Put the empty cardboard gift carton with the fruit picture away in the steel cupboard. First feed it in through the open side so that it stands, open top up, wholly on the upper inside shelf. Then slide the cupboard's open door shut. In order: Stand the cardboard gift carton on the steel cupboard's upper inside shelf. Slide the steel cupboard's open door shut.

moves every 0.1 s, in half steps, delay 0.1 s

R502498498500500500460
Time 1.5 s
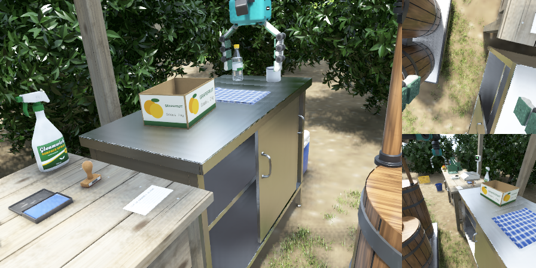C521 R527534439500600500416500555116

R500500510500496500460
R497500528502492498460
R494504556507484497500
R489508583509474496460
R485510603511468496460
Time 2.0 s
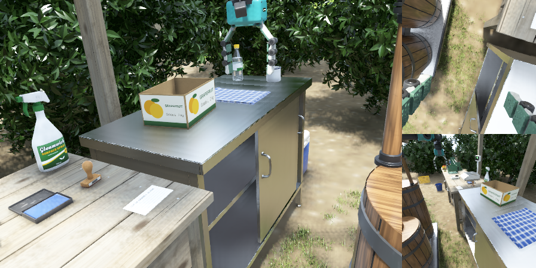C521 R525536451502600504410500544082

R486510609511466496470
R485508611513466496500
R485508613513466498500
R483508611513466498500
R485508611514466499500
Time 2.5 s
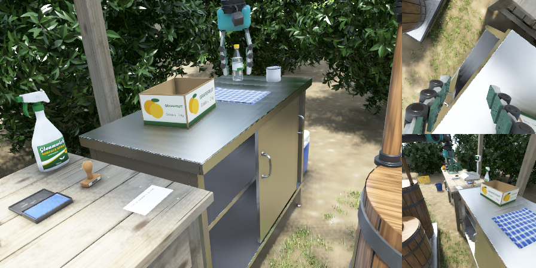C521 R521539481502599514401500514052

R483508611514466501500
R485510611514466501500
R483510613514466501500
R483508611514466503500
R483508611513466505500
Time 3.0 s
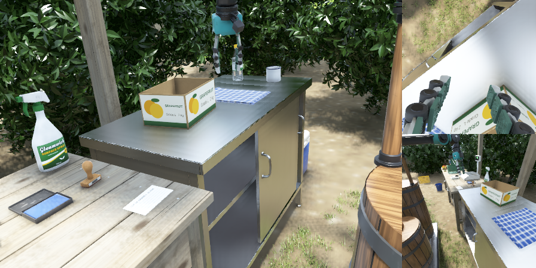C521 R516542512496597524402500483052

R483508611513466505500
R483508611515466505500
R483508611515466505500
R483508611515466507500
R483510613515466509500
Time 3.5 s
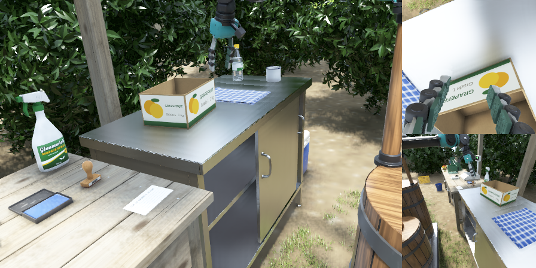C521 R512545542483593532412500453052

R483510611515466509500
R483508611514466511500
R482508608514466513500
R483510611514466513500
R483512611514466515500
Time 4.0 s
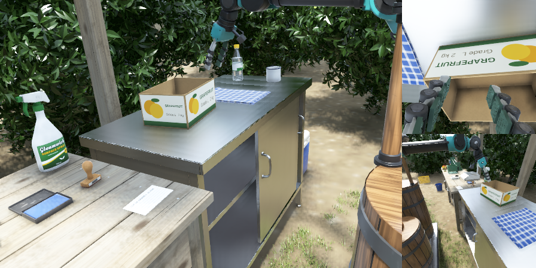C521 R507549572465587534431500428052

R483512611512468514500
R486510607511468516500
R486512605511468518500
R490510588511474516500
R493506562508482512500
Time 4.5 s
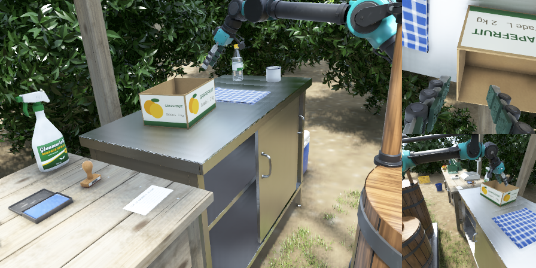C521 R503553599446579529453500412052

R494500531504490509500
R498498512
hold
hold
hold
R501496496
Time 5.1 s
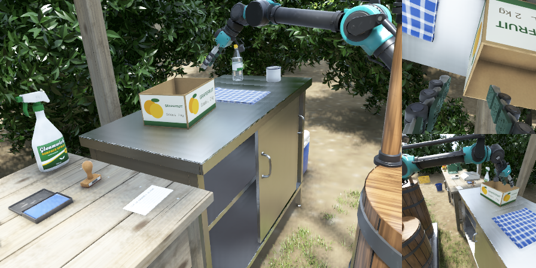C521 R502554605440575527458500409052

hold
R501494494
R501492494
hold
hold
R494504499503500505500
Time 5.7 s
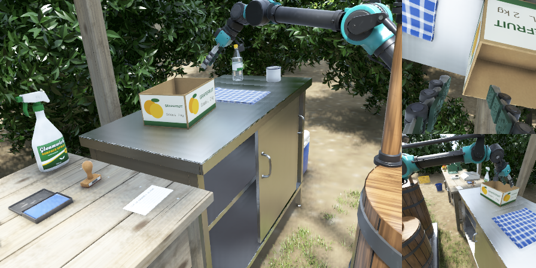C521 R502553604440575527458500409052

R485510503506500511500
R472520507508500520500
R464530509511500527500
R459542511515500531500
R461548511515500531500
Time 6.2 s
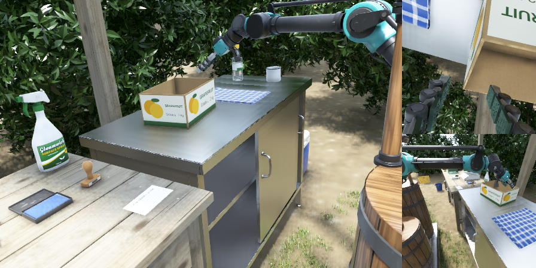C521 R494561607427560533458500409052

R470550511513500527500
R476546508510500522500
R485534505507500516500
R491522502504500509500
R496508499
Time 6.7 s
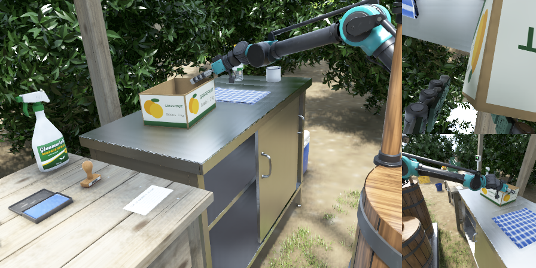C521 R488572610418543538458500409052

hold
hold
hold
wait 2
R502496500
hold
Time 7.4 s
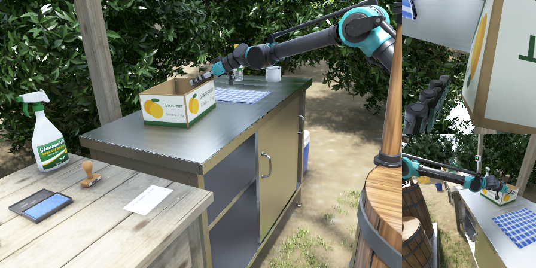C521 R488572610418542538458500409052

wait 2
R500496498500500500460
R500496498500500500460
R500496498500500500460
hold
R501498496500500500460
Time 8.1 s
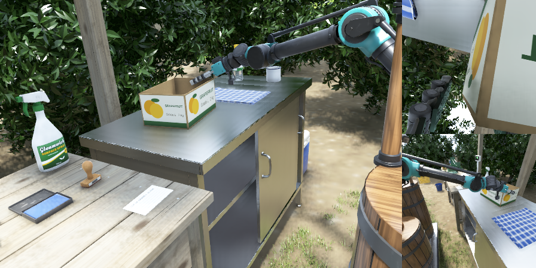C521 R488572610418542538458500409042

R503498496500500500464
R502496498
hold
hold
hold
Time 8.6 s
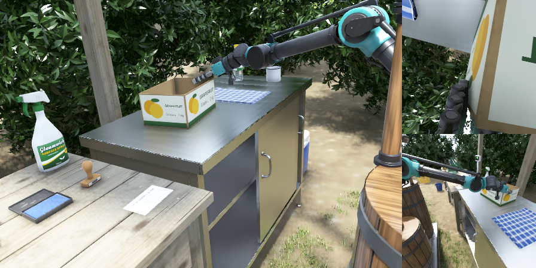C521 R488573610418542538458500409003

R500490498
R500480498
R505466493
R512450488500498502500
R518448481
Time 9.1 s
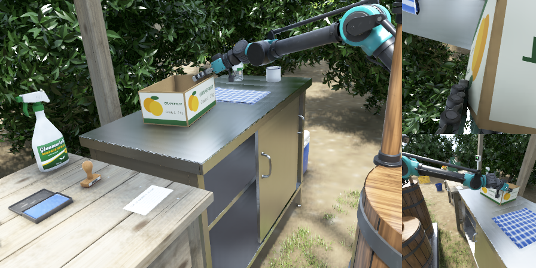C521 R489568609418543538458501409003

R523466476498496502500
R520482479
R512492490
hold
hold
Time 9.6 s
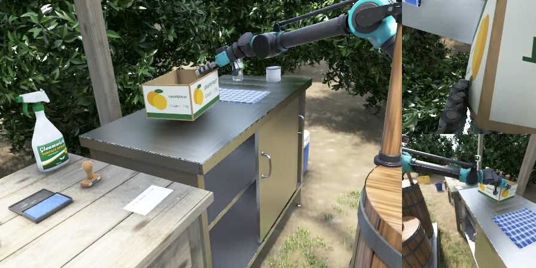C521 R493562606417542536460500408003

hold
R517494483500498502500
R535492466500496502500
R557486446498492500500
R572486432498488500500
R581486424498488500500
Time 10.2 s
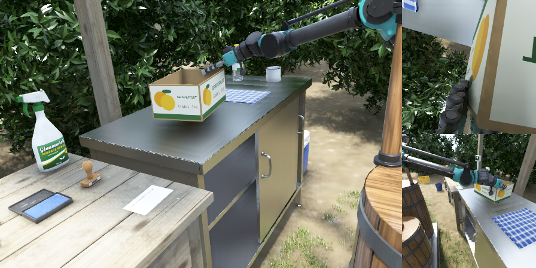C521 R501561597415542532464500407003

R582486420498488500500
R582486420498488500500
R584488420500488502500
R584490422500488502500
R582490420498488500500
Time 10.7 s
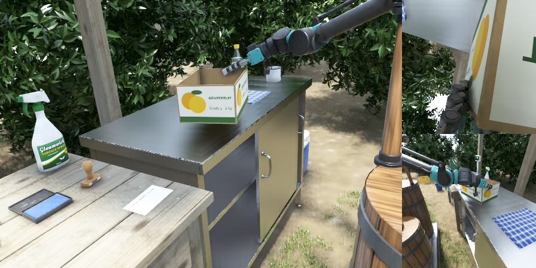C521 R524559577412541524474500403003

R582492420498488500500
R584494420498488500500
R584496420498488500500
R584500420498490500500
R582504420500490502500
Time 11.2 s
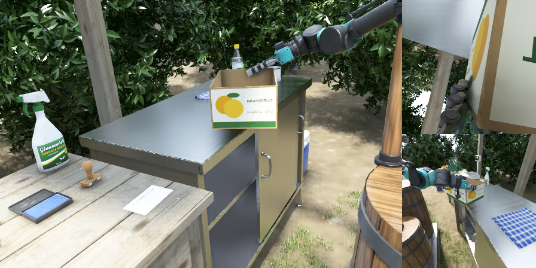C521 R546558556410542514484500401003

R582508420500488502500
R582514422498488500500
R581522424498490500500
R574540428498492500500
R567558435498492500500
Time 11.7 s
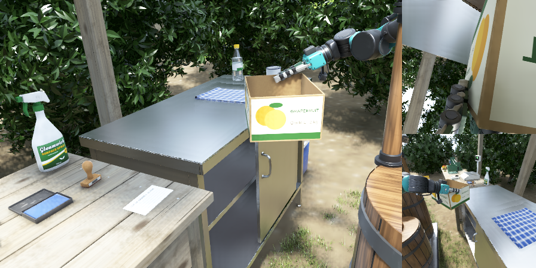C521 R569564533409541506494500400003

R555576447498492498500
R542592459499494496500
R528604473
R517608483497498493500
R507610493
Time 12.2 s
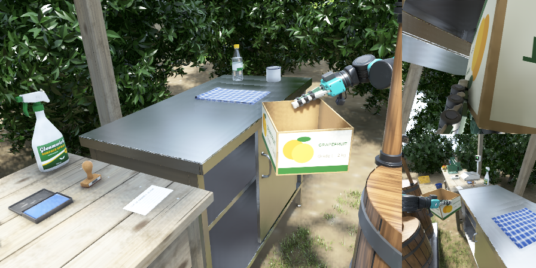C521 R579587524409541503497501400003

R500610502497500493500
R487608514498502491500
R475602524498502491500
R459590535498504491500
R449574543499506494500
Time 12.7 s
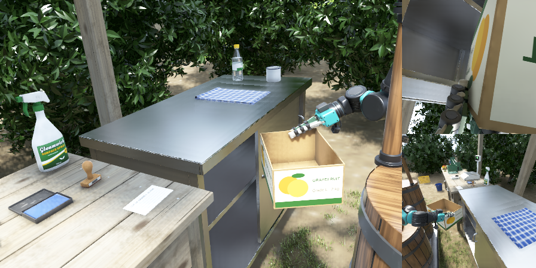C521 R576616527411546504495500400003

R452550538499506496500
R464528528498506498500
R481510513
hold
hold
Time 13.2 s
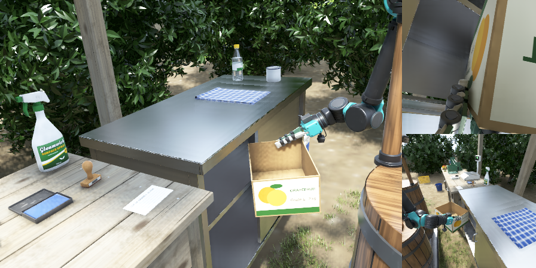C521 R566627535413548508491500400003

hold
R486504508498502502500
R468514520498506502500
R445524534500510502500
R426530545500514502500
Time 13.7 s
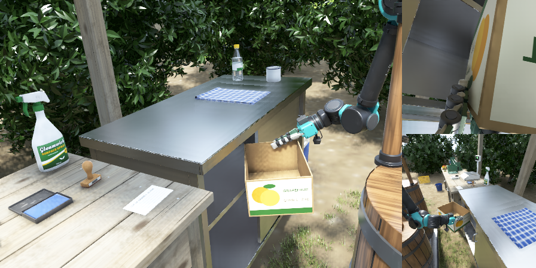C521 R561629538413548511488500401003

R415534551500518502500
R413536551500520502500
R414540549500520502500
R416542547499522504500
R416542547499522504500
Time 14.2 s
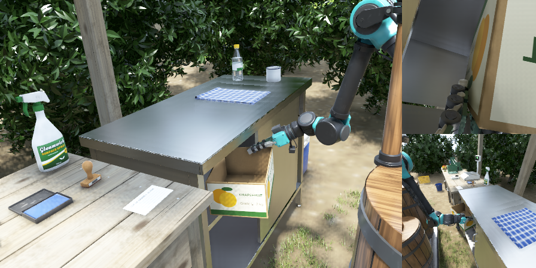C521 R536641554416546528469500405003

R416542547499522504500
R416544549499520504500
R417542550500520502500
R426538549502520502500
R435532543501518504500
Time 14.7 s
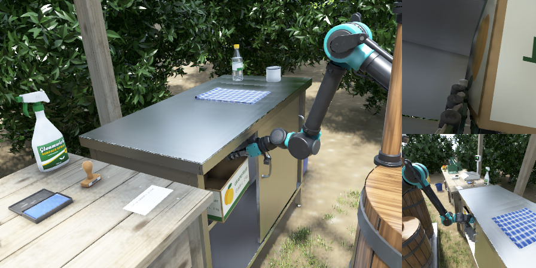C521 R516652566421544542453500412003

R451530534499512504500
R467526524500508502500
R483520513
R495514503498502500500
R502506500
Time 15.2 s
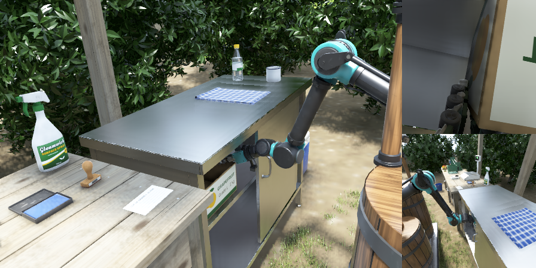C521 R506661573424542550445500416003

hold
hold
R500496498
R500496498502500500538
hold
hold
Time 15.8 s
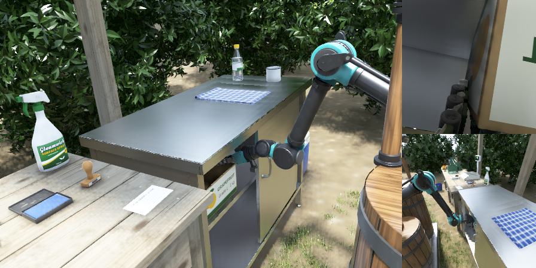C521 R506661573424542550445500416003

hold
hold
hold
hold
hold
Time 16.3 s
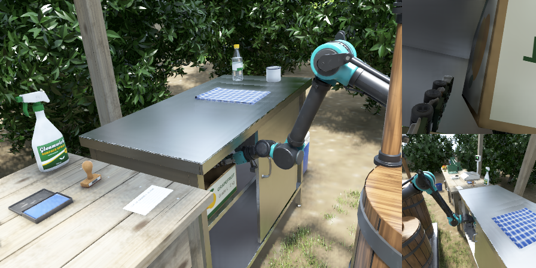C521 R506661573424542550445500416044

R502496498
R509492494
R521486486
R540474473
R556462462
R570454452
